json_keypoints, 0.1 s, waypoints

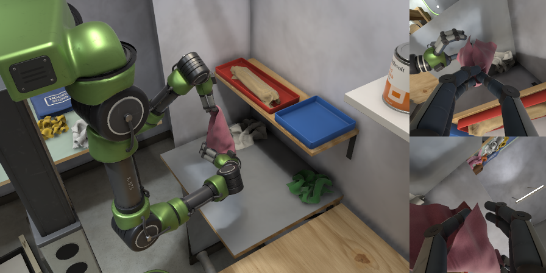R 446 62 1046, -4 99 -9, -87 1 50, 25, tips 0 -21 146, 12 21 147, -12 21 147. L 478 79 1207, 22 0 -97, 53 84 12, 0, tips 0 6 146, 12 -3 147, -12 -6 147. Base. Camera -50 -884 1997, 35 68 -64, 86 -50 -7
{"right": {"points": [451.0, -57.2, 1057.3, 465.7, 62.0, 1035.0, 426.5, 62.5, 1057.4], "thumb": [0.0, -21.5, 145.6], "index": [11.5, 20.5, 146.6], "middle": [-11.5, 20.9, 146.8]}, "left": {"points": [451.4, 78.7, 1324.1, 483.3, 87.2, 1208.3, 472.8, 70.4, 1205.8], "thumb": [0.0, 5.9, 145.8], "index": [11.5, -3.2, 146.9], "middle": [-11.5, -6.0, 147.1]}, "base": [0.0, 0.0, 0.000]}

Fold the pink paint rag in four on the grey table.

{"right": {"points": [450.5, -53.7, 1061.2, 461.9, 65.2, 1040.0, 430.7, 65.9, 1057.5], "thumb": [0.0, -16.5, 145.6], "index": [11.5, 15.5, 146.6], "middle": [-11.5, 16.2, 146.8]}, "left": {"points": [450.9, 78.2, 1324.8, 483.0, 86.9, 1209.1, 472.2, 69.8, 1206.6], "thumb": [0.0, -17.3, 132.7], "index": [11.5, 14.1, 138.0], "middle": [-11.5, 11.5, 138.7]}, "base": [0.1, -0.1, 0.000]}
